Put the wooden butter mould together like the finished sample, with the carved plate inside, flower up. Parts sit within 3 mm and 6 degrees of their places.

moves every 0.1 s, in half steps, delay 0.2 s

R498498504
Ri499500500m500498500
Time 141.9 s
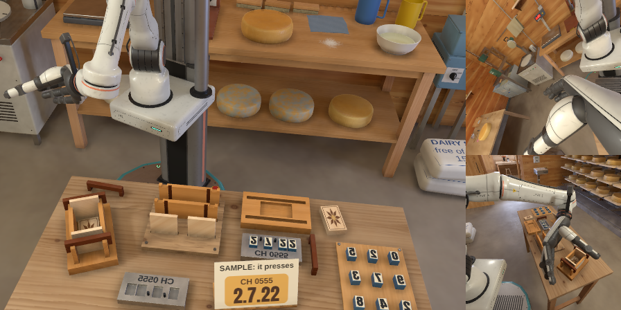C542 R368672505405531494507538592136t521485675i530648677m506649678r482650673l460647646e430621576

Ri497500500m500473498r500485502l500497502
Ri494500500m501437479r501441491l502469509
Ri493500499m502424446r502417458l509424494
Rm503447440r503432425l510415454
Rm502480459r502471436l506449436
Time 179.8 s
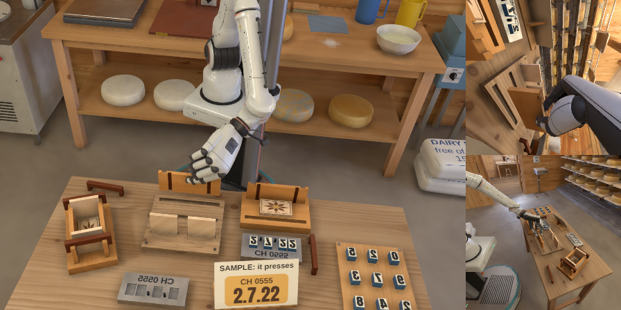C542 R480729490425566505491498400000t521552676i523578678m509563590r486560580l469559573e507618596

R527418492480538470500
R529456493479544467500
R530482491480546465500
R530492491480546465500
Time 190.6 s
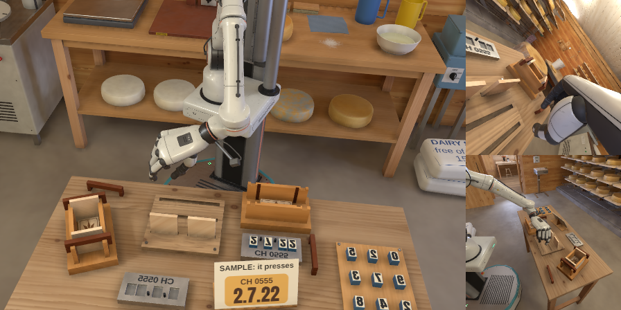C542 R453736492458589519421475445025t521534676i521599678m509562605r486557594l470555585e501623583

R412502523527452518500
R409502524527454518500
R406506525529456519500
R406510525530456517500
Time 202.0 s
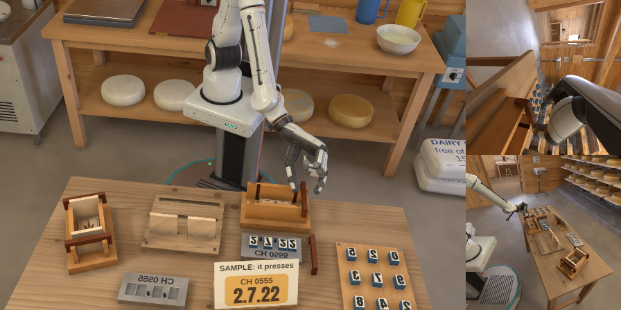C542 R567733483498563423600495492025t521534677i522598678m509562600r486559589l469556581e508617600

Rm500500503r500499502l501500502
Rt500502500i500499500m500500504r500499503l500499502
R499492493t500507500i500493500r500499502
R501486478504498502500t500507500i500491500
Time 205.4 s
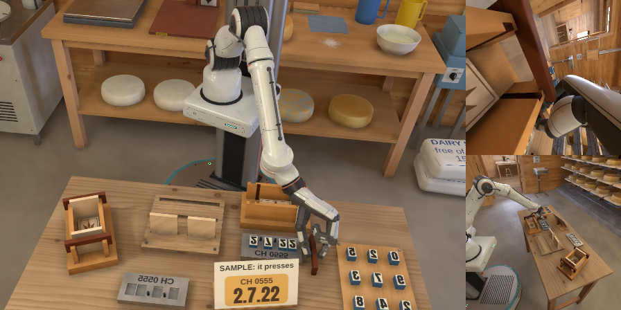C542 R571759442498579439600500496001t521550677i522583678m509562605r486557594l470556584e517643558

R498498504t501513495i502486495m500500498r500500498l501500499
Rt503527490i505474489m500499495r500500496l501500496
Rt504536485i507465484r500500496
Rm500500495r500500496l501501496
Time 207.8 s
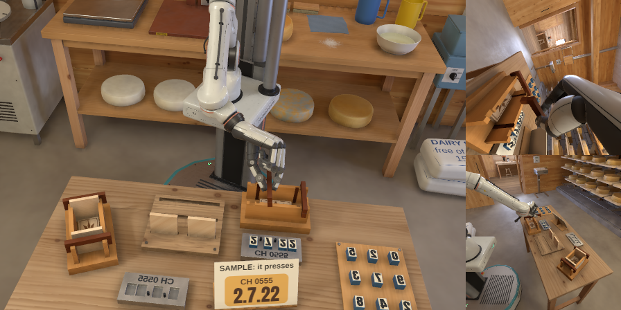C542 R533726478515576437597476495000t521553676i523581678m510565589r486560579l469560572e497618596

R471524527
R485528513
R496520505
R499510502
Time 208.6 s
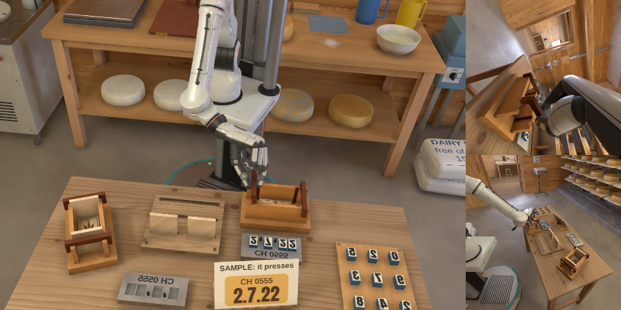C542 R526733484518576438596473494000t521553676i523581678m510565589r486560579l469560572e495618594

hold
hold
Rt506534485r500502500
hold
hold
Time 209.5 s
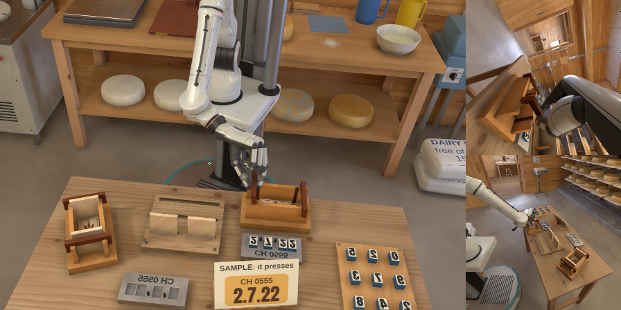C542 R526734484520576438595470494000t521553676i523581678m510565589r486562580l469560572e494619592

R497510501
R499510502
R499510502
R499508502
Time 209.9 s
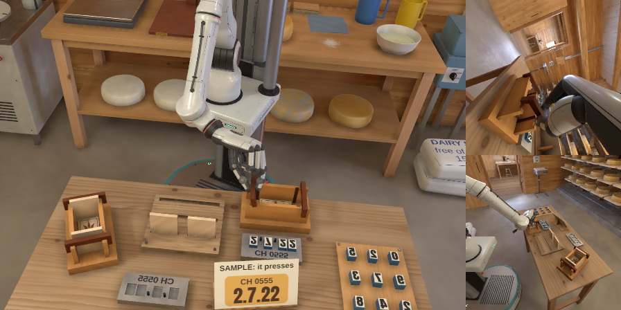C542 R526737484523576439594466493000t521553676i523581678m510565589r486562580l469560572e493621589

R499508502
R499510502
R498510504
R498508504
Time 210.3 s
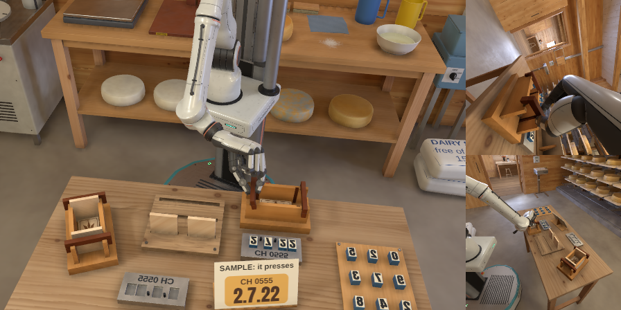C542 R526739484523576439594466493000t521553676i523581678m510565589r486562580l469560572e492621587

R499506502499500502500
R495504502500500504500
R492500503502500510500
R498498504501500518500
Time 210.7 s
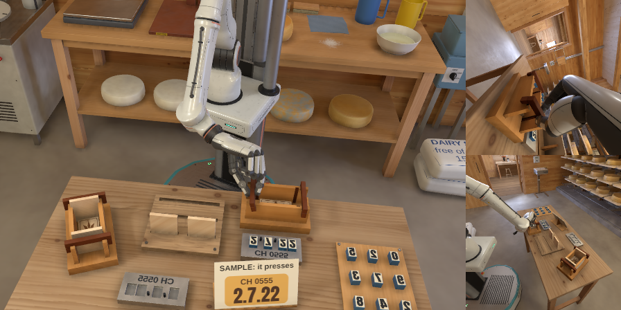C542 R526741484522576439594468494000t521553676i523581678m510565589r486562580l469560572e492622586

R506498502502502525500
R507498503503502528500
R508496501501500527500
R506498502499500517500
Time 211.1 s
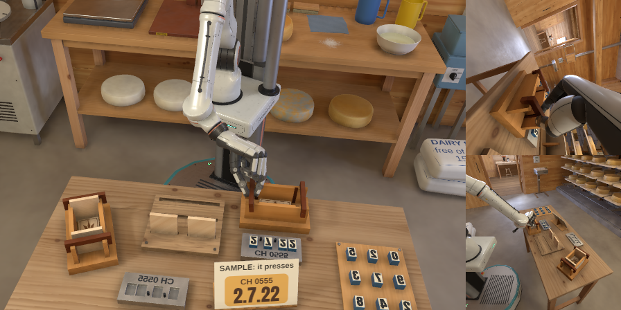C542 R526742484509580440598484493000t521553676i523581678m510565589r486562580l469560572e496619591

R504500502500500509500
R501504503
R501504503500500500500
hold
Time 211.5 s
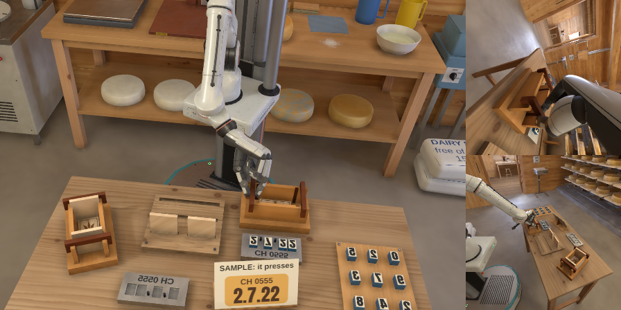C542 R526742484501580440599493493000t521553676i523581678m510565589r486562580l469560572e497619594

hold
Rt504524491i504475490
R499498502t501507498i501493498
Rt500499500i500501500
R500496500t500499500i500501500
R500490500t500499500i500502500
R499484502t501499500i500502500
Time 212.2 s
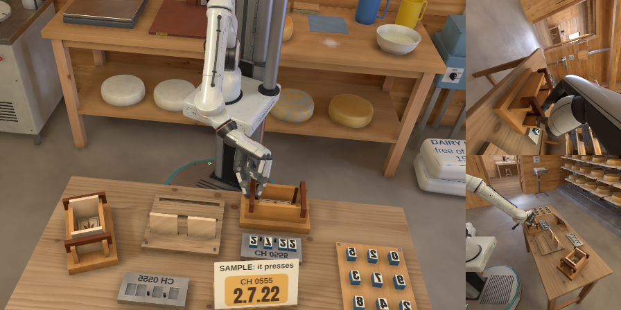C542 R526742484502580440599493493002t521550676i523583678m510565589r486562580l469560572e497619594

R497468503t500494500i499506500m500500503r500499502l500499502
R487456499498500499500t500487500i498512500m500498506r500497505l501497504
R462462488495500502500t500484500i499516500m499498511r500497509l501497508
R431476479490500502500t500483500i499517500m499499506r500499506l500499505
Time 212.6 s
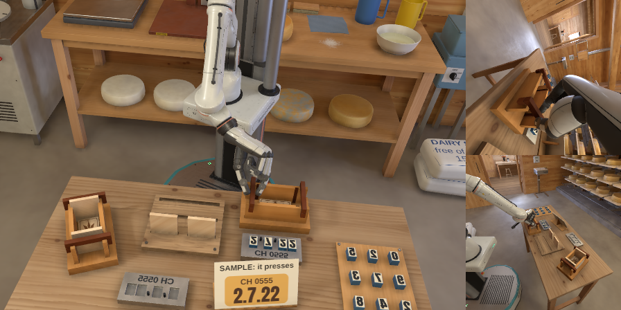C542 R526738484502580440599492493008t521546676i522587678m510564591r486561581l469559573e497617598

R404488469488500503500t500483500i500517500m500500503r500500505l500499503
R389494465488500503500t500483500i500517500m500500503l501500502
R381496462485502504500t500484500i500515500m500499506r500500503l501500502
R378496460484502506500r499500503l501500502
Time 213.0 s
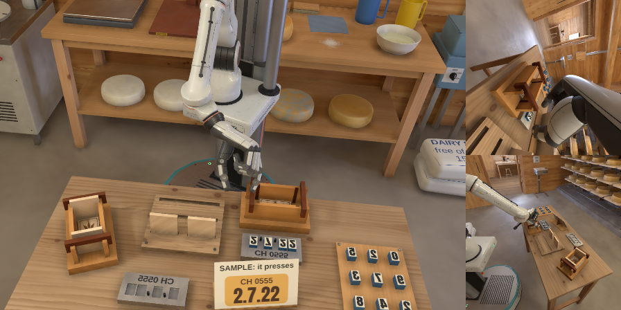C542 R507732477500575433600494494045t521522676i521612678m509562600r486559590l469556580e493618595

R378498460484502506500m500500503l500500503
R383500462484502506500r500499502
R393502465484502506500l501500502
R409502469487502505500
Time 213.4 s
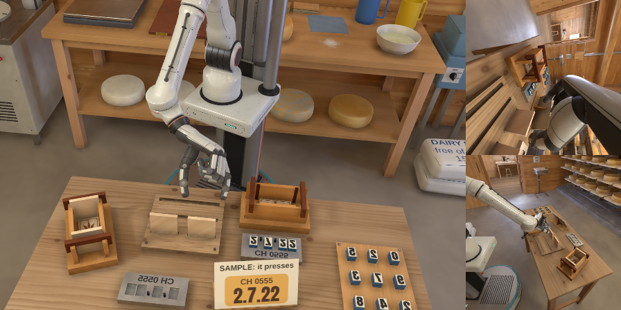C542 R481732468498566425600496494059t521511676i521621678m509562605r486558593l469556584e483623587

R425504476489502504500
R440508483491502505500
R466516492
R488522497
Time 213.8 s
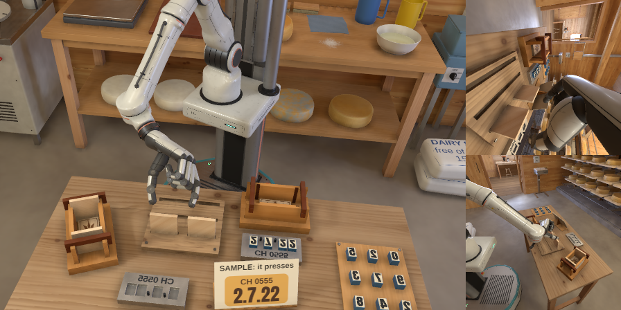C542 R464733461496560420600499494060t521511676i521621678m509562605r486558594l470556585e475628581

R500516500
R501506503
R501500503
R501500503
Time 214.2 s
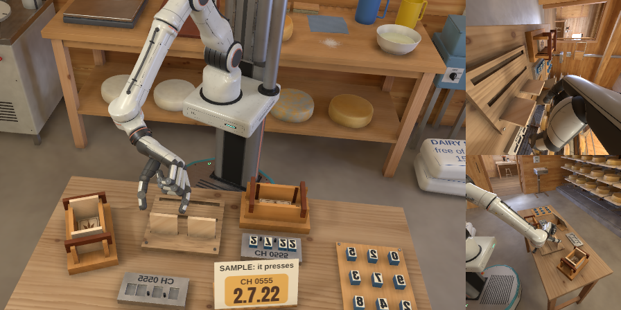C542 R462736461495559420600499493060t521511676i521621678m509562605r486558594l470556585e473630579

hold
hold
hold
R501508503
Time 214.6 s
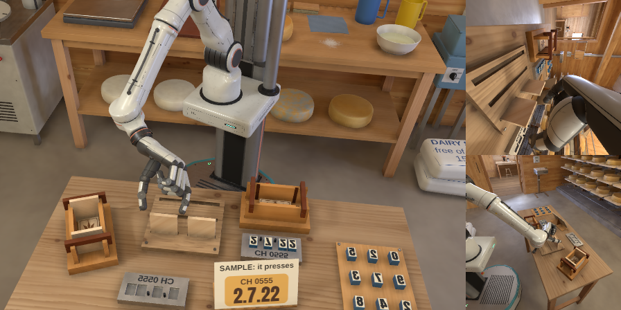C542 R462736461495560420600499493060t521511676i521622678m509562605r486558594l470556585e473630579

R503518503
R504528502497500501500
R502528501
R501520503
R500510504
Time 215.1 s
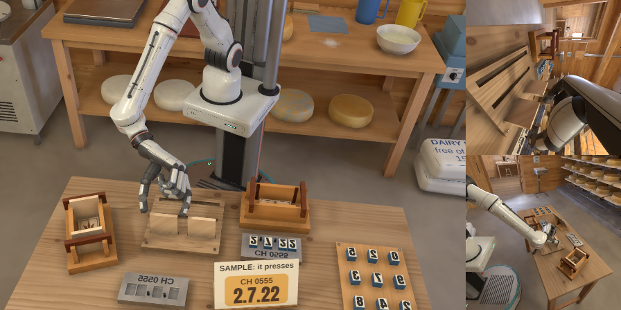C542 R462741461495559419600500493060t521511676i521622678m509562605r486558594l470556585e472632577

hold
R499500502
hold
hold
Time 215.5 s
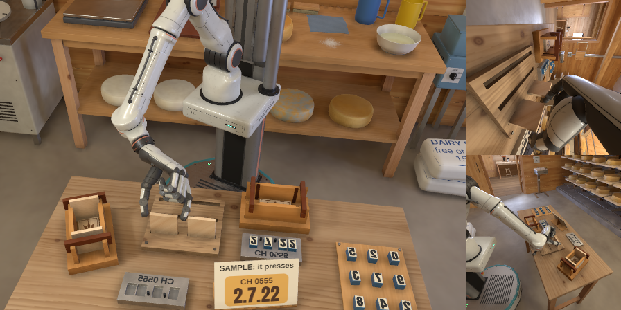C542 R462744461495559419600500493060t521511676i521622678m509562605r486558594l470556585e471632576

Rt500504500i500498500
R499500502t500506500i500496500
Ri500496500
Rt500505500i500496500
R501498503t500504500i500495500
Rt500504500
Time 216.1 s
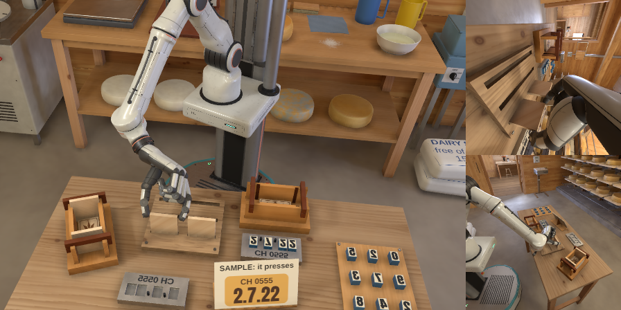C542 R462744461495559419600500493051t521517676i521617678m509562605r486558594l470556585e471632576

Rt501506500i501494500l500500499
Rt501521498i502480498m500500496r500500496l500500497
R499496502t502534494i503466494l501500496
R499492502t503537493i504463493m500500495r500500496l501501496
R499482502t503539492i504461492m500500495r500500496l501501496
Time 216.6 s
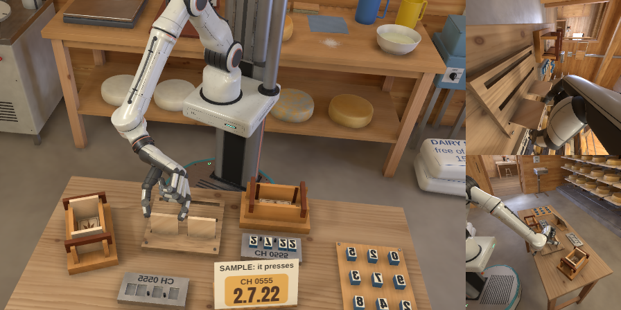C542 R462744461495559419600500493048t521520676i521615678m509562602r486558590l470556582e471632576

R501472503r500500496
R501460503m500500496r500501496l500501497
R502448501m500500496r500501496l500501497
R504430502502498501500
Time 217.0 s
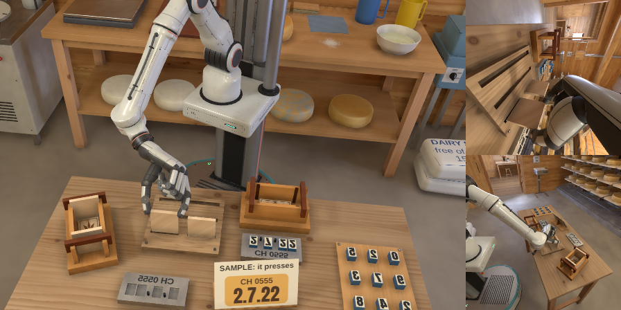C542 R462739461495559419600500493047t522520677i522614678m509562597r486558586l470557577e473630578

R511420505503494499500m500500496r499501496l500501497
R532412507503486499500
R554414512504476500500m500501497r499501497l500501498
R580434517507462503500
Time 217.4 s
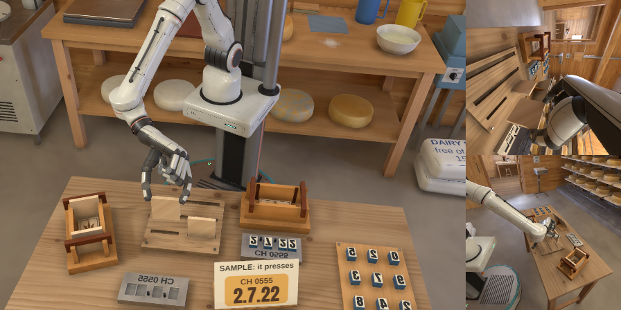C542 R466722462499560420600500498047t522520677i522615678m509562592r486559581l469559574e478625585

R602460522509450504500m500502498r500502499
R614482523511446505500
R617494522511446505500
R620498524511444505500
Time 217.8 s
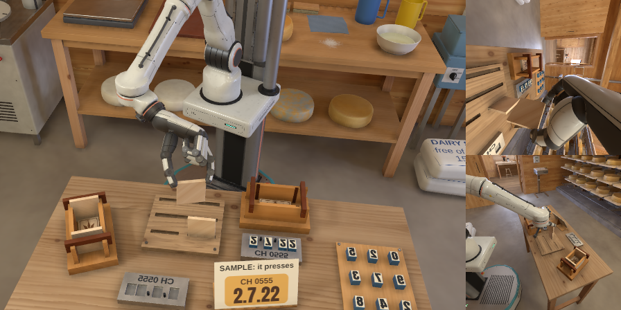C542 R487712466521565427595503530048t522520677i522615678m509564589r486560580l469559573e482624585

R620500524511444505500
R622500525508444506500
R621500522508444508500
R625498524507442509500
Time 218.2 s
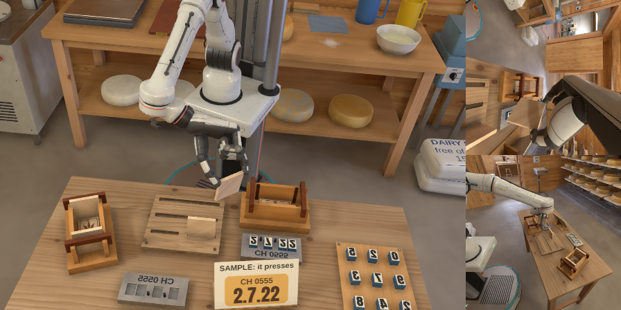C542 R518712473545573449572504569048t522520677i522615678m509565589r486561580l469559573e488627576

R625498524505444509500
R621498522505446509500
R615500522503448508500
R607502520503454508500
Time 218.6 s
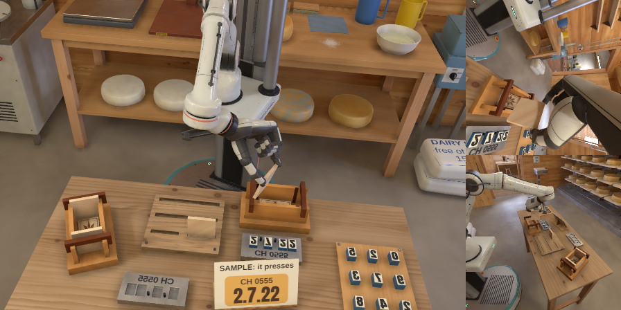C542 R544712478555579472537506593048t522520677i522615678m509565589r486561580l469559573e498634566

R591504517501462507500
R572510516500468504500
R555516513499474502500
R532520507500486500500
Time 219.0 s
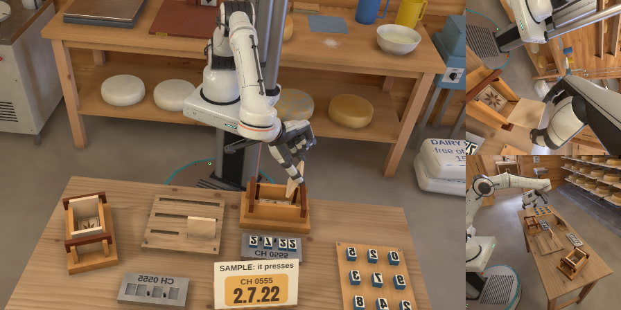C542 R563714483556582489510507599048t522520677i522615678m509565589r486561580l469559573e510642558

R511522505
R501516503
R499506502
R498502504
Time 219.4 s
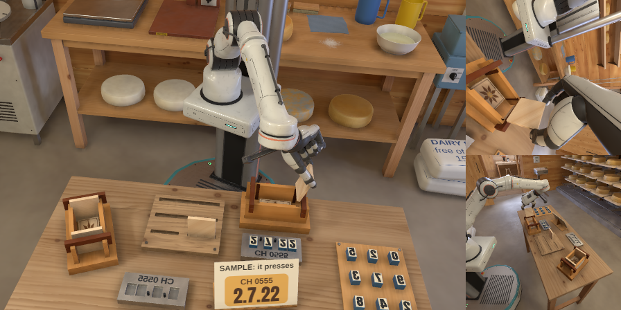C542 R566719483556582491506506600048t522520677i522615678m509565589r486561580l469559573e513645555

hold
hold
R499498502
hold
hold
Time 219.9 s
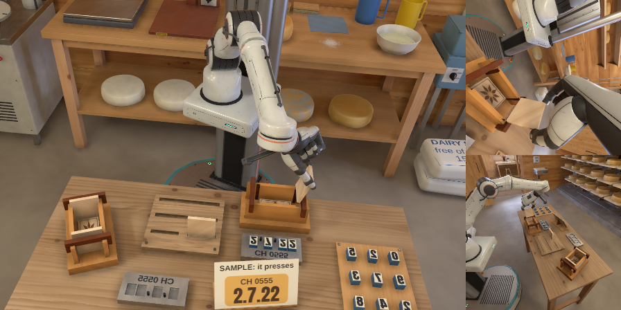C542 R566719483556582491506506600048t522520677i522615678m509565589r486561580l469559573e512645555

hold
R498500504
R498504504
R498508504500498500500
R498510504
R499510502
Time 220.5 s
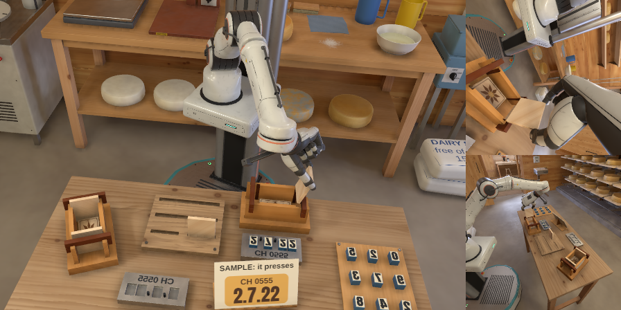C542 R566720483556582492506506600048t522520677i522615678m509565589r486561580l469559573e513646555

R501508503
R504504506
R507500509
R500498504503500497500
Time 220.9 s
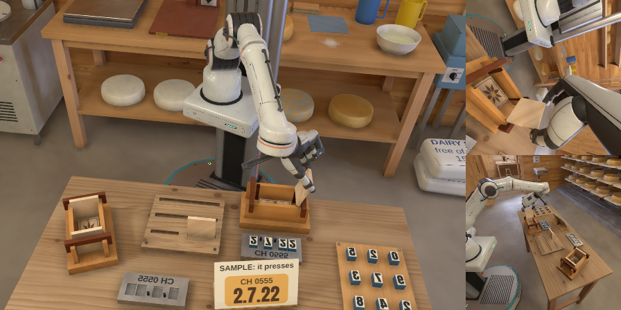C542 R566723483556582492505506600048t522520677i522615678m509565589r486561580l469559573e513646555

R494500498508502492500
R488504493509502489500
R486502496506500487500
R487500501502500486500
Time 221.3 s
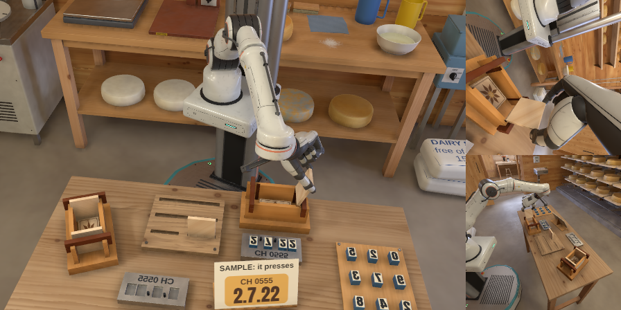C542 R566723483560580495506501600048t521520677i522614678m509565589r486561580l469559573e512649552

R487498505500500485500
R485498504498500484500
R486500503498500484500
R486502503499500487500
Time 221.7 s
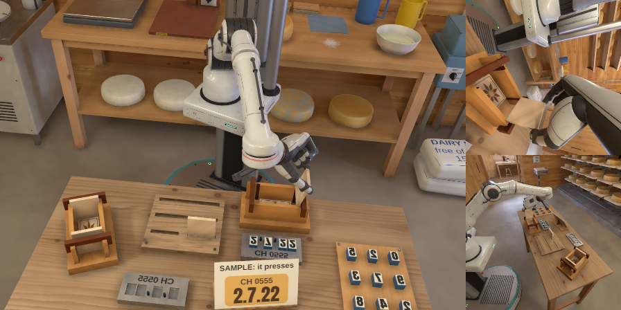C542 R563723483570571495506500600048t522520677i522614678m509565589r486561580l469559573e508649551

R486502503499500487500
R486502503499500487500
R484502502498500488500
R486504503500500489500
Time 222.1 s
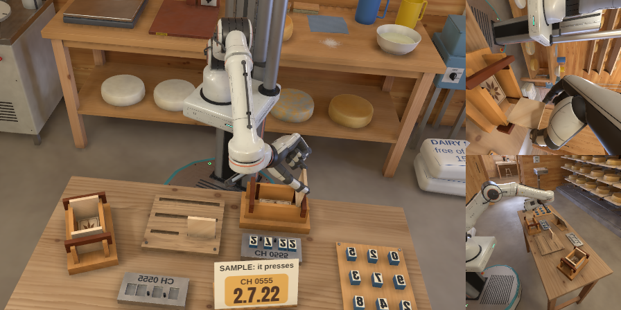C542 R561723483576565495506500600048t522520677i522615678m509565589r486561580l469559573e505650551

R490506502500500489500
R493506501
hold
R498500504
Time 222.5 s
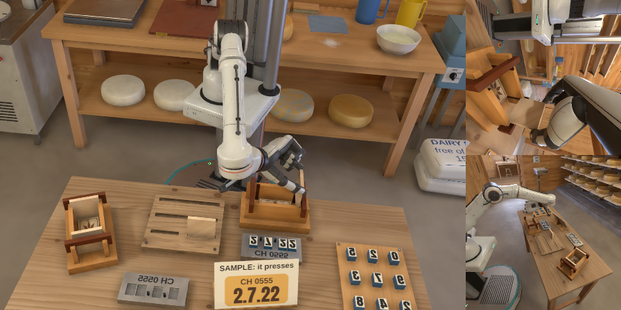C542 R559725482580560495507500600048t522520677i522614678m509565589r486561580l469559573e503651550

hold
hold
R498508504498498499500
R500520504
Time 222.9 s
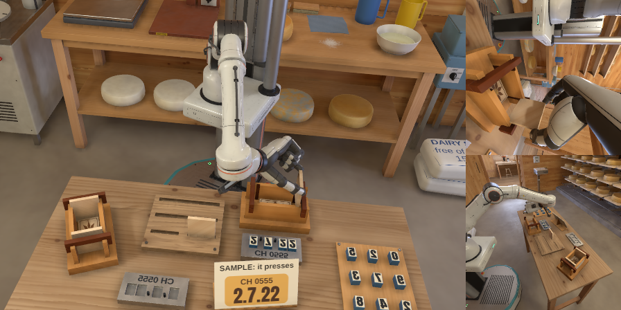C542 R559725482580560495507500600048t522520677i522614678m509565589r486561580l469559573e503651550

R501534503501498498500
R499538502
R498540504
R498536504
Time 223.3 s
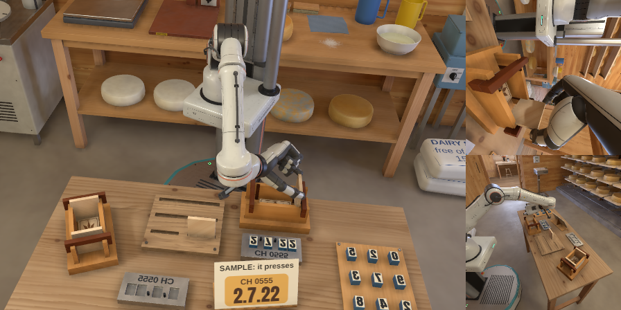C542 R559732482581559496505499600048t522520677i522615678m509565589r486561580l469559573e503654548

R498526504
R499516502
R499508502
R500506504
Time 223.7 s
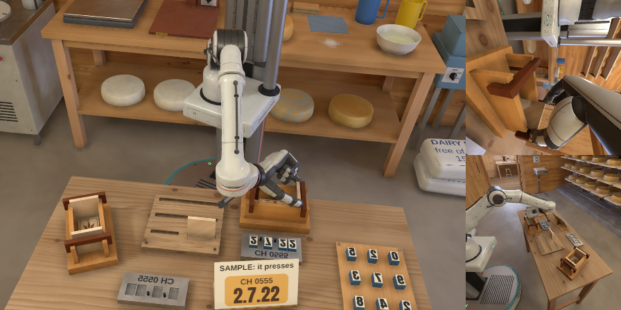C542 R559738482581559496505500600048t522520677i522615678m509565589r486561580l469559573e503656546

R500502504
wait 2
Rt502520498i502480498
R499498502t501500500i500499500
Rt500499500i500501500
R501496503t500499500i500501500
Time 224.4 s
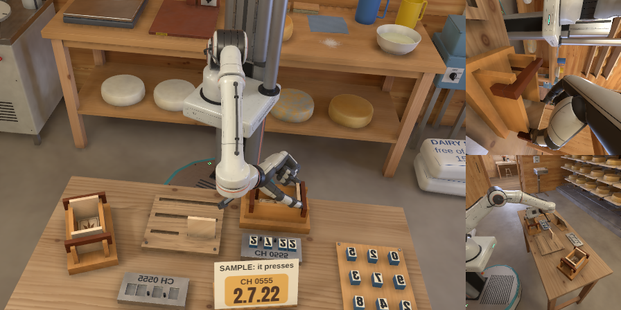C542 R559739482581559496505500600049t521520677i521615678m509565589r486561580l469559573e503657546

R500490504t500499500i500501500
R498482504t500498500i500502500
R497468501t500490500i500508500m500498506r500499502l501498503
R494456499500504500500t500492500i500507500m500497510r500497509l501497505
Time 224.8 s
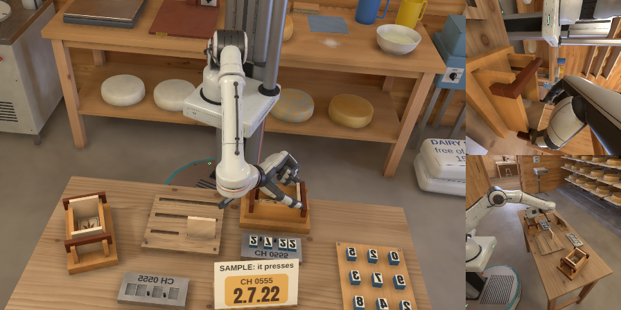C542 R559737483581559496505500600053t521517677i521618678m509565589r486561580l469559573e503656547

R475462498499516502500t500495500i500503500m500497511l501497508
R452478495499530502500t500501500i500498500m500500508r500499504
R438488488500540500500t500501500m500501506r500500503l501499505
R428492486500546500500r500500503
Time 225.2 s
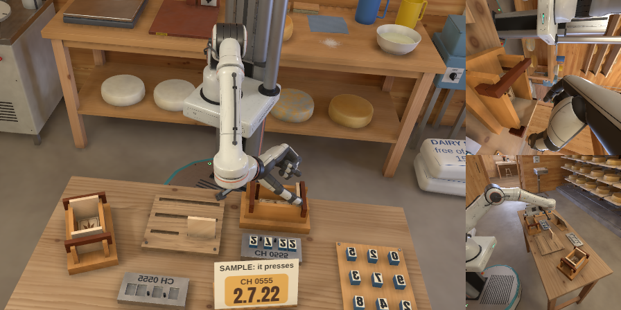C542 R556731481579560489513500599062t521510677i521624678m509561600r486558588l470556580e500649551

R422496484501550503500m500500502l500500503
R420496483501554503500r500500503
R420498483501556503500m500500501r500500503
R420498483501556503500
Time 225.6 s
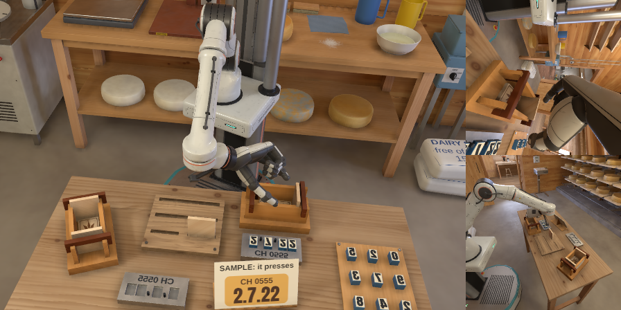C542 R537730475568560459552499585060t521511677i521622678m509562605r486557592l469555584e491639561

R421496481501554503500
R422496479501554503500
R422498479501554503500
R426498481501554503500
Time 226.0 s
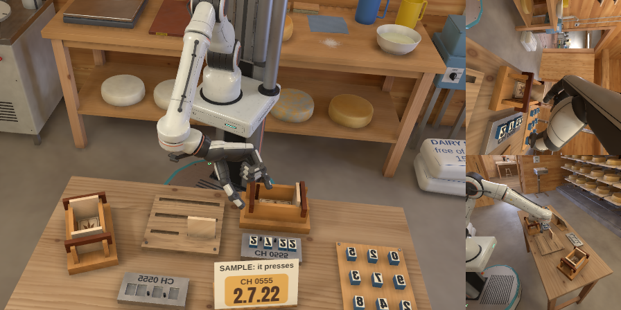C542 R519730469545562436582499557060t521511677i521622678m509562606r486557594l469555585e486631572

R429496478501552503500
R433496479501550503500
R437498479499546502500
R446502483499540502500
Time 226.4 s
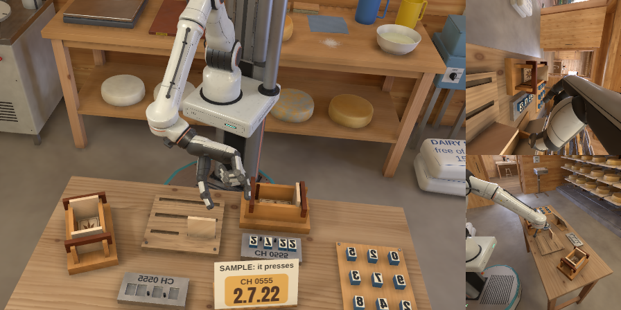C542 R503731464520563425597499526060t521511677i521622678m509562606r486557594l469555585e485626580

R456504485501534503500
R467510490501526503500
R483516495499514502500
R494520498
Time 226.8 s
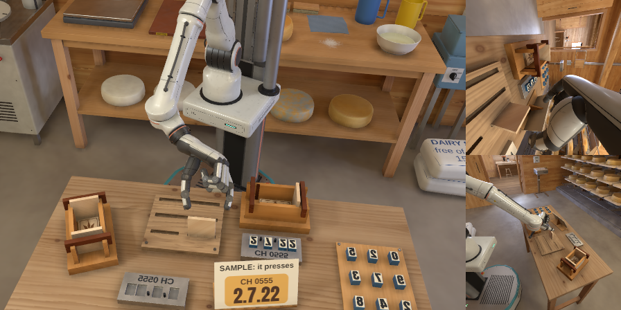C542 R490732459496564423600500495060t521511677i521622678m509562606r486557594l469555585e486624583

R500512500498502499500
R502504501
hold
R501500503
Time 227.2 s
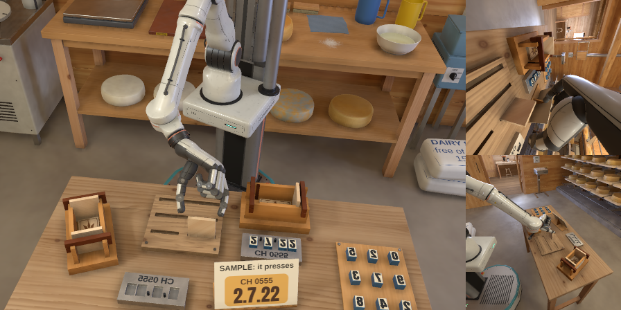C542 R489736459495563423600500493060t521511677i521622678m509562606r486557594l469555585e485625581

hold
hold
hold
R501510503
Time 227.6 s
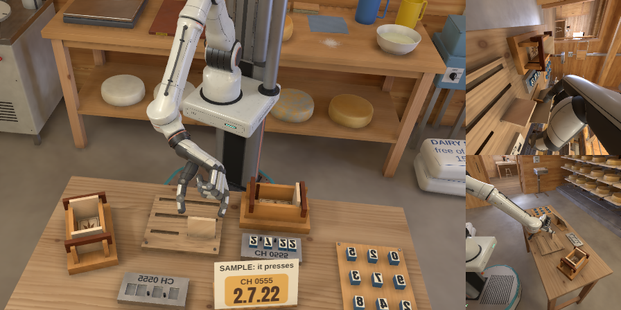C542 R489736459495563423600500493060t521511677i521622678m509562606r486557594l469555585e485625581

R502522501500498500500
R502530501
R499528502
R500520504
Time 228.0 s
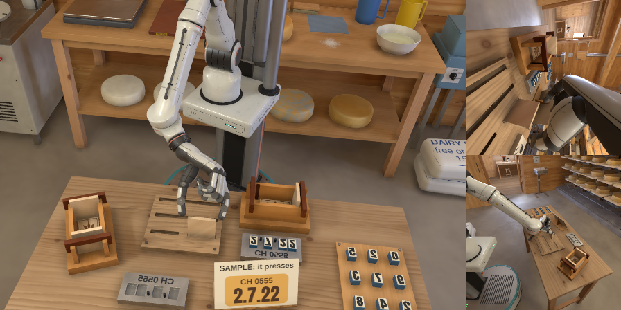C542 R490740459495563423600500494060t521511677i521622678m509562606r486557594l469555585e484627578

R500510504
hold
R499500502
R499498502
